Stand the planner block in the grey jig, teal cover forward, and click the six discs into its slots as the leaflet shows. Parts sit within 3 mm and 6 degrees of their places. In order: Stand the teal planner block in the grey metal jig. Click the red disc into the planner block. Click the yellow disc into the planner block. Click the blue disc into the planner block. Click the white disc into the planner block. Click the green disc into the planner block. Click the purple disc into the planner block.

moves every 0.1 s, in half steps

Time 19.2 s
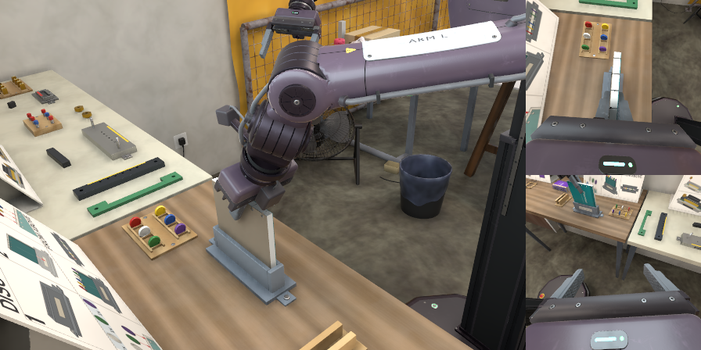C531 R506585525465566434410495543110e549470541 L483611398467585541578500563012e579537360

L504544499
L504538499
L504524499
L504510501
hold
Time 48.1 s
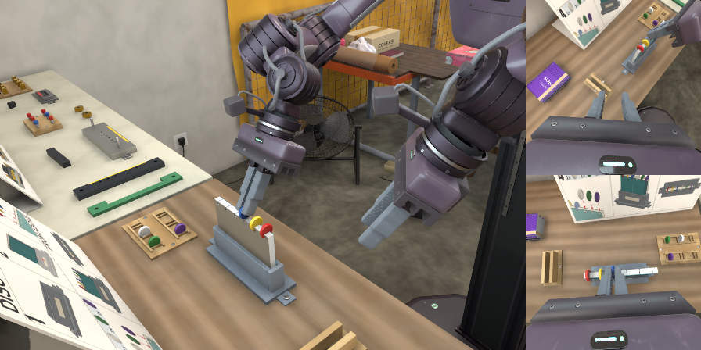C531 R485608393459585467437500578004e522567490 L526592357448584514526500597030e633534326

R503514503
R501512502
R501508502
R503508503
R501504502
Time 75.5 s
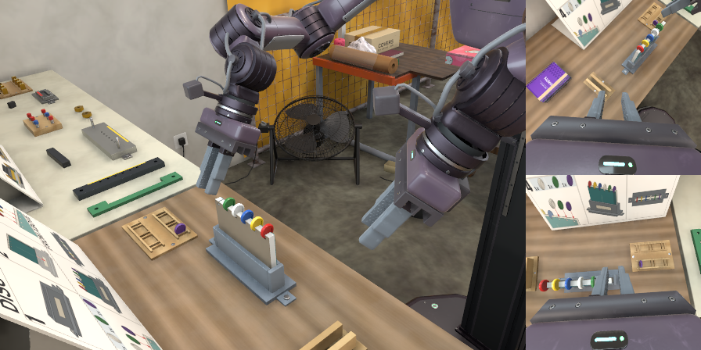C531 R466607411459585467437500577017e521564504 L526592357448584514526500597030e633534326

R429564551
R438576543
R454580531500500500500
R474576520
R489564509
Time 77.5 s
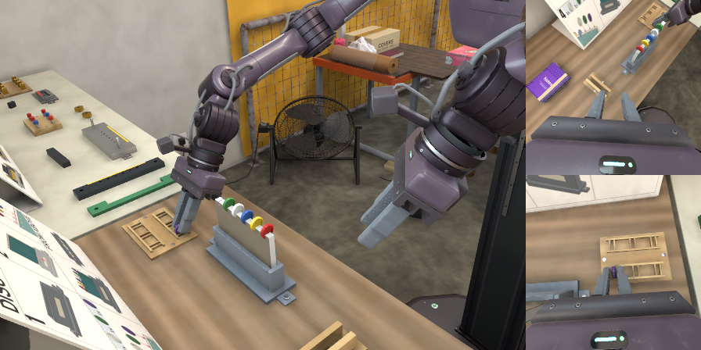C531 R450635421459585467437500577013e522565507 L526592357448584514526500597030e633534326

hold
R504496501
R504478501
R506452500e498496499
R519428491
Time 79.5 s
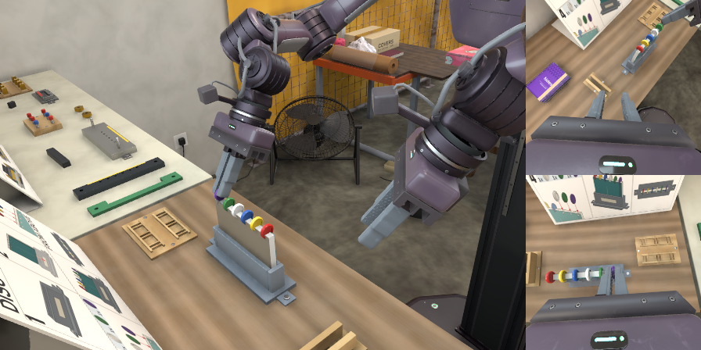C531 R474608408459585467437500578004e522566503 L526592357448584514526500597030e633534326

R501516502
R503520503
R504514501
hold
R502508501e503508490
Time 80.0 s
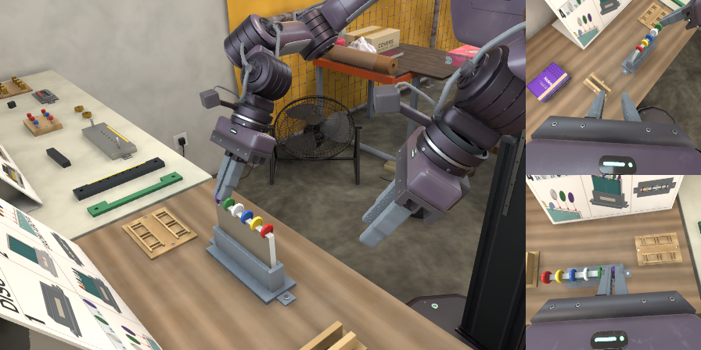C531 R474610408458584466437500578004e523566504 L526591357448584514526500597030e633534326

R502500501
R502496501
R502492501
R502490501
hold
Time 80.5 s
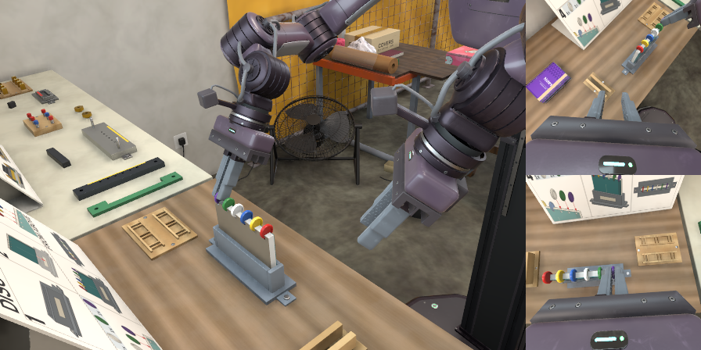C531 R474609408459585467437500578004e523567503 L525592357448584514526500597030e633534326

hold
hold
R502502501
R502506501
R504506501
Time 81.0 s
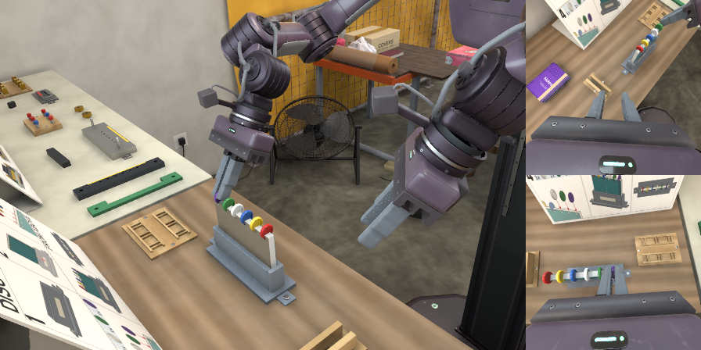C531 R474609408459585467437500578004e523567503 L526592357448584514526500597030e633534326

hold
hold
hold
R502500501500500500513
hold
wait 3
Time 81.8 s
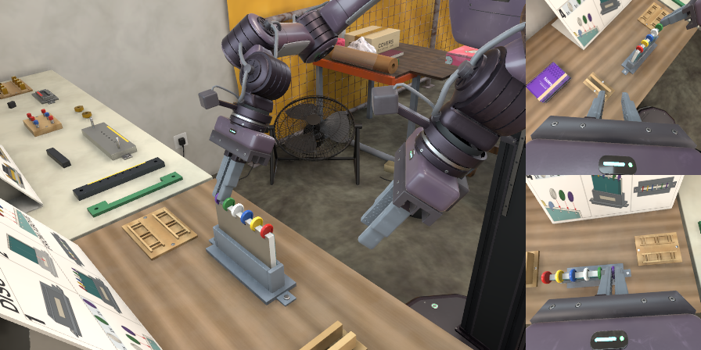C531 R474610408459585467437500578005e523567503 L526592357448584514526500597030e633534326

hold
R502496501
R502480501
R501458502
R499438518
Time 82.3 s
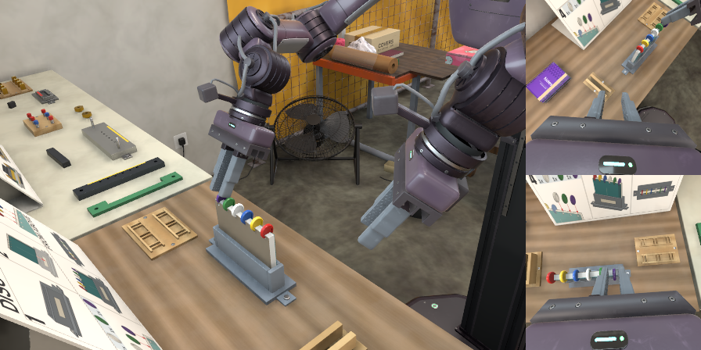C531 R474605408459585467437500578017e522566502 L526592357448584514526500597030e633534326

R496430536e472460511
R492436558e465438542
R489446576e472428569
R487454584e482426578
R488462580e493430577
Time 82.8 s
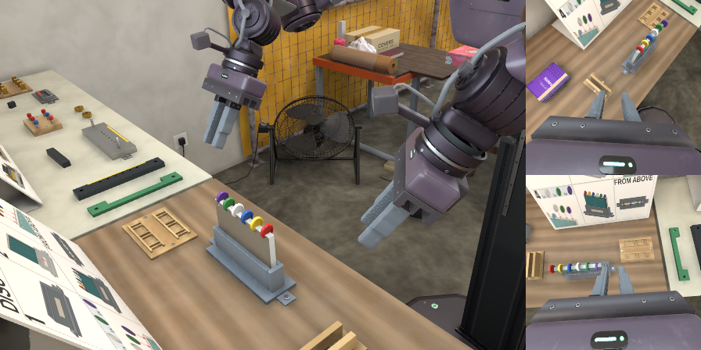C531 R471589424459585467437500578017e516550516 L526592357448584514526500597030e633534326

R491470560e499444556
R495478538e501460534
R499488516e500480515
R501496504
hold
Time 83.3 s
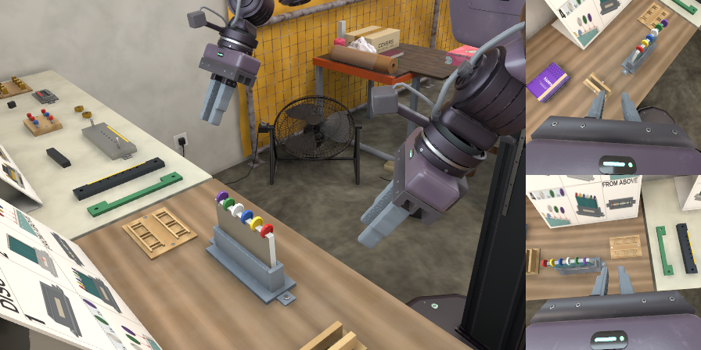C531 R469585433459585467437500578017e516541526 L526592357448584514526500597030e633534326

hold
R509510476501498498500e487496473
R513524448e478494454
R517534426e476502437
R519544418502500499500e480516426
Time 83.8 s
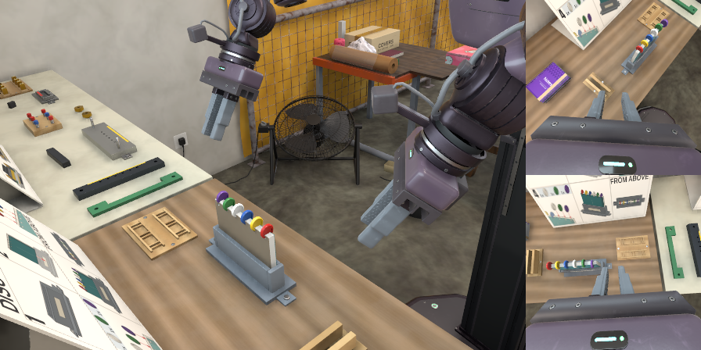C531 R471590424460586467437500577017e512540518 L526592357448584514526500597030e633534326

R518552422
R517558434
R511554462500500500500
R506546487
R502538499
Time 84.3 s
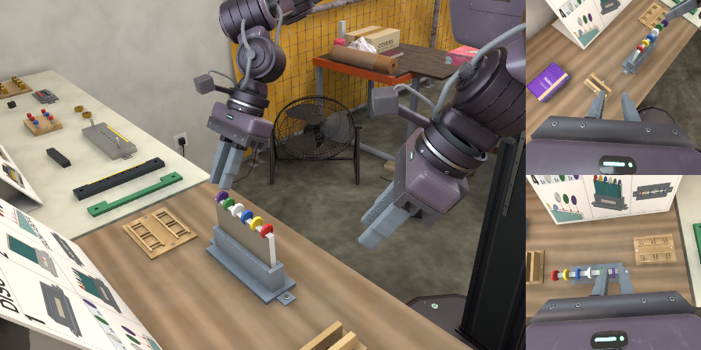C531 R474605409461587469437500577017e511547505 L526592357448584514526500597030e633534326

R501530502
R501516502
R501504502500500500500
hold
hold
R502496501500500500483
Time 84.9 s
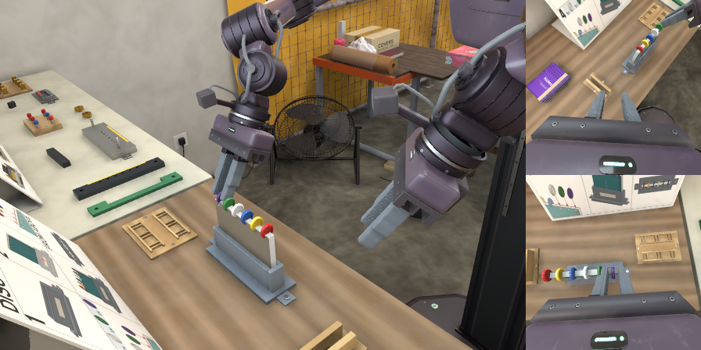C531 R474609409461587468437500577017e512548506 L526592357448584514526500597030e633534326

hold
hold
hold
hold
hold
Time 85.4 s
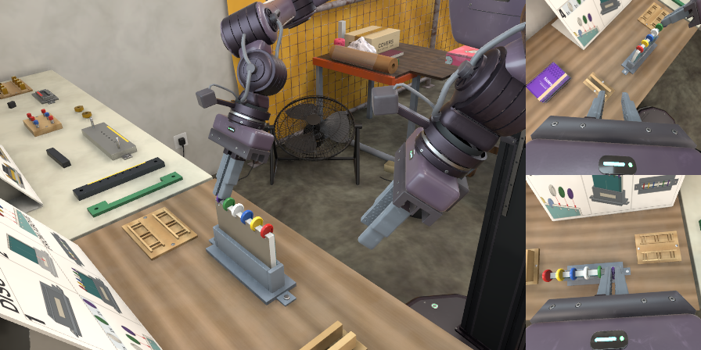C531 R474609409461587468437500577005e512548506 L526592357448584514526500597030e633534326

hold
R503492503
R502486501
R499484498
R499486496
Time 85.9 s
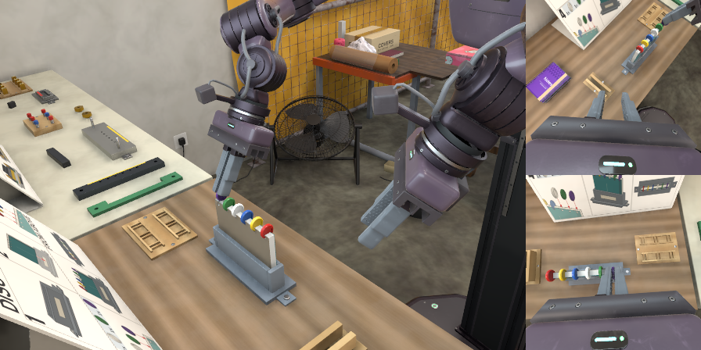C531 R474607408461587468437500577004e512548505 L526592357448584514526500597030e633534326

R501490498
hold
R502498501
hold
hold
R502506501
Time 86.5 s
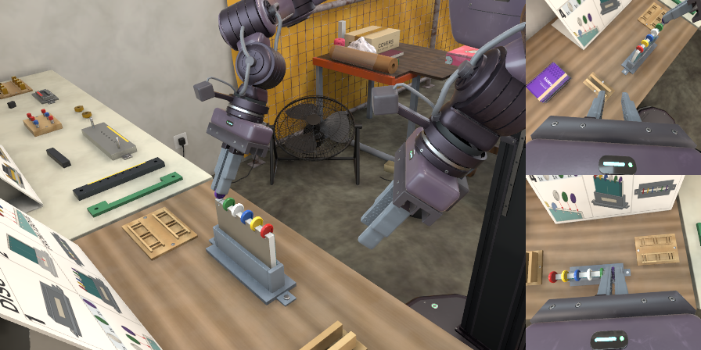C531 R474606408461587468437500577004e511547504 L526592357448584514526500597030e633534326

R500512500
R499512502
R501512502
R502518501
R502524501
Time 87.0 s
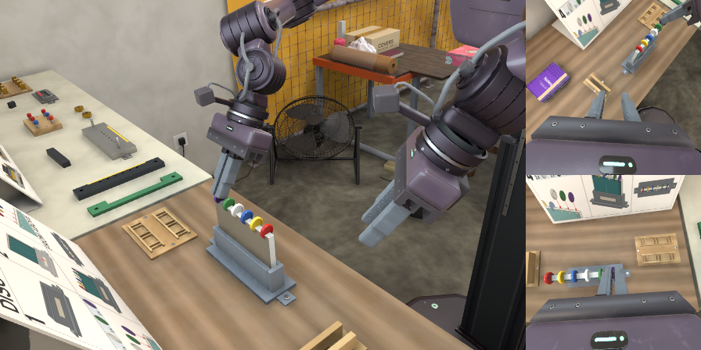C531 R473609408461586468437500578005e512548505 L526591357448584514526500597030e633534326

R502522499
hold
R502508501
R504500501
R504494501
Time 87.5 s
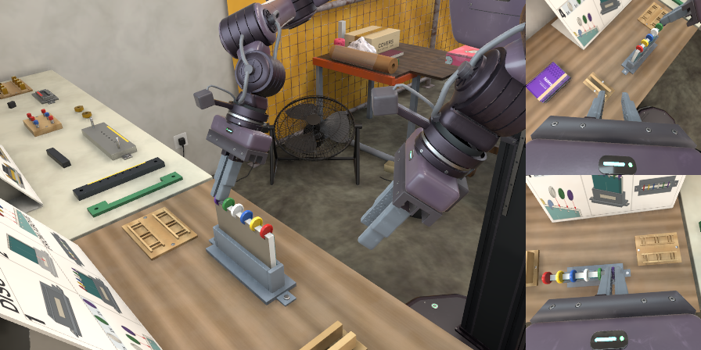C531 R473609408461587469437500577004e512548504 L525592357448584514526500597030e633534326

R504488501
hold
R504492501
hold
hold
hold
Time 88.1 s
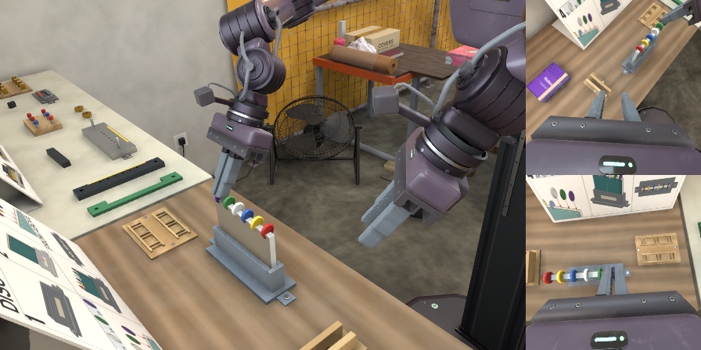C531 R473608408461587469437499577004e512548504 L526591357448584514526500597030e633534326

R502504501
R502508501
R504506501
hold
hold
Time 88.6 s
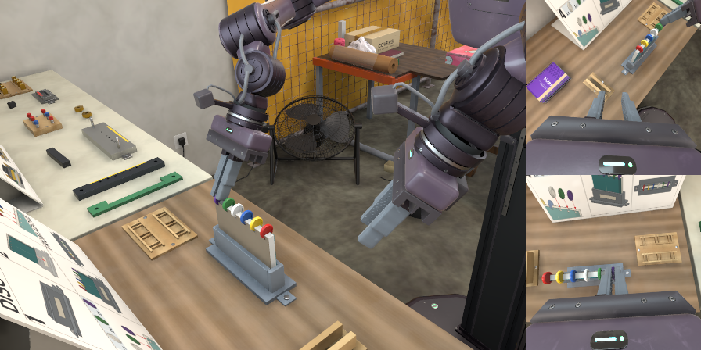C531 R473609408461587469437500578004e512548505 L526592357448584514526500597030e633534326

hold
R504500499500500500513
hold
hold
hold
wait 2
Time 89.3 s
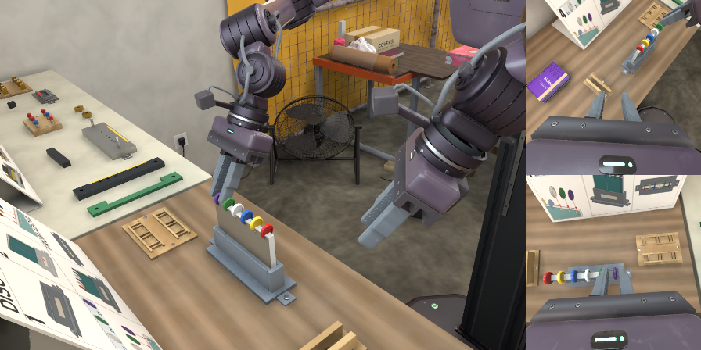C531 R473609407461587469437500577017e512548504 L526592357448584514526500597030e633534326

R501488504
R501468504
R501448511
R499434525
R493434546
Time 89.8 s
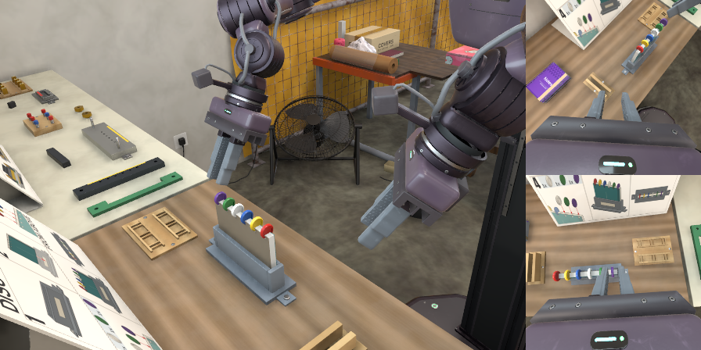C531 R473599410461586468437500577017e511545506 L526592357448584514526500597030e633534326

R489442568
R488452580e503456563
R487458582e508454567
R490464570
R494474550
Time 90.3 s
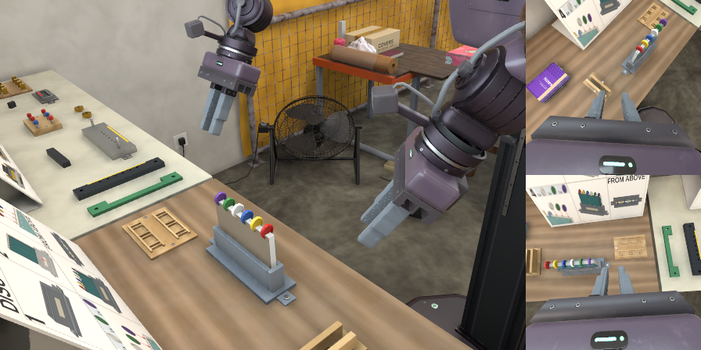C531 R470586430461586468437500578017e513535523 L526591357448584514526500597030e633534326

R496484528
hold
hold
R502498499
hold
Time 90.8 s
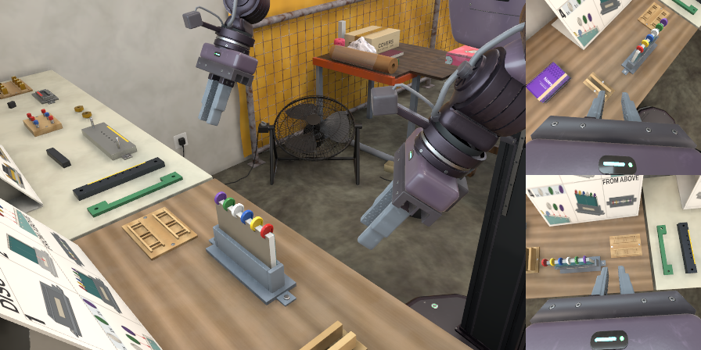C531 R469585433461587468437500577017e514534526 L525592357448584514526500597030e633534326

hold
hold
R504498501
hold
hold
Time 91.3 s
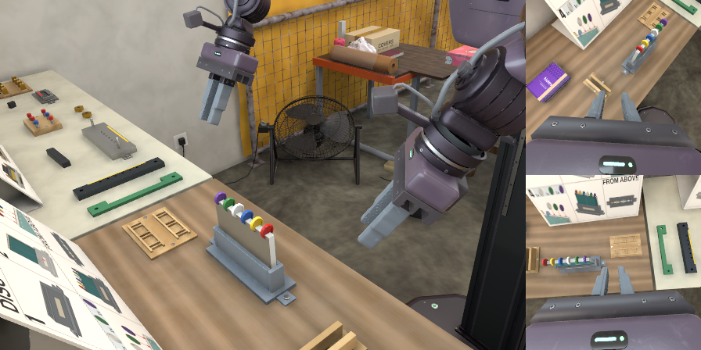C531 R469584433461587468437500577017e514534526 L526592357448584514526500597030e633534326

hold
hold
hold
hold
hold
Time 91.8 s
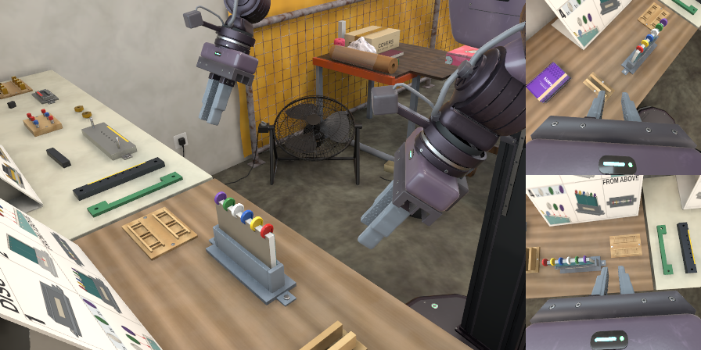C531 R469584433461587468437500577017e514534526 L526592357448584514526500597030e633534326

done
